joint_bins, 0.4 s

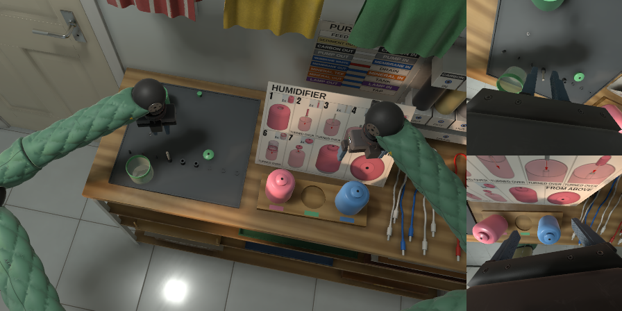R joints 138 77 -116 114 -72 105 -143, 599 -510 214, 0 0 -100, 0 -100 0, 104. L joints 100 33 -85 101 -80 98 -112, 759 55 133, 0 0 -100, -1 -100 0, 27. Torso joints 453. Base. Camera 147 -117 1330, 39 -3 -92, -8 -100 0

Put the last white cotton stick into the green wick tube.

128 128 128 128 128 128 128 240 125 132 125 149 126 121 143 62 129 128 128 128
